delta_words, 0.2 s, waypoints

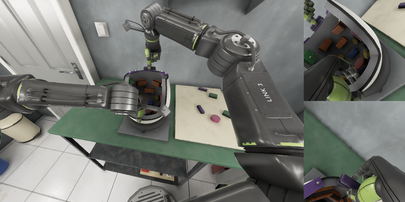R -12 238 532, -3 97 -22, 9 22 97, 7, tips 15 33 124, 15 63 125, 7 45 63, -11 43 56, -22 42 51. L -49 356 286, -10 99 4, -22 1 -98, 19, tips 15 -23 124, 24 -57 125, 6 -58 124, -10 -43 56, -22 -42 51. Base. Camera 501, 0 68 73, 100 0 0

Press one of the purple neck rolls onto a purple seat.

R down 7 near 8 tipaway 0 close 7t507548469i512451465m500500500r501501500l501498502 L down 8 tipaway 0 close 14t508447471i495525487m498525484r500500500l501501501 B500500500
